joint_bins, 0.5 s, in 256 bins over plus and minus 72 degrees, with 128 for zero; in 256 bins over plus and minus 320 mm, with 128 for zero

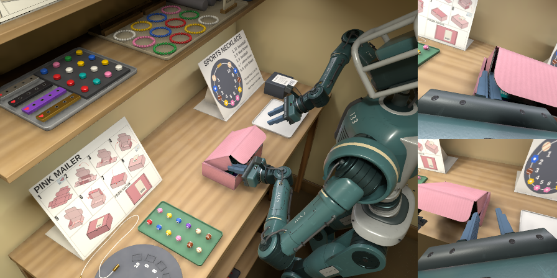R joints 100 49 -120 139 23 -65 83, 437 -125 190, 74 22 -64, 42 -89 17, 37. L joints 26 37 -71 119 -37 -75 89, 471 124 102, 96 3 -27, 6 -100 7, 2. Torso joints 426. Base. Camera 30 980 1098, 40 -63 -66, -84 -54 0

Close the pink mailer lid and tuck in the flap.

141 94 141 80 234 140 22 143 128 128 128 128 128 128 128 1 129 128 128 128
